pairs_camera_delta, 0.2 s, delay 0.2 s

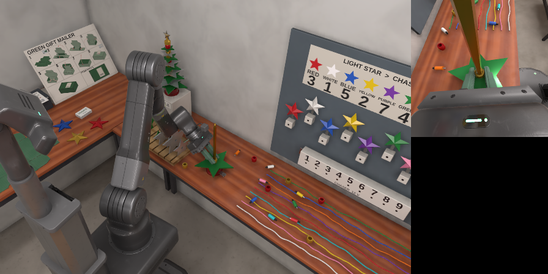R 36 91 1439, 61 77 21, -51 58 -63, 22. Base. Camera 1112, 0 -73 -68

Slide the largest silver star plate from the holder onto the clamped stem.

position x=-4 y=-6 z=-1 rotation rx=+0.1 ry=+0.0 rz=+0.0 grip=+11 | base forward=+0 left=+0 turn_left=+0.0
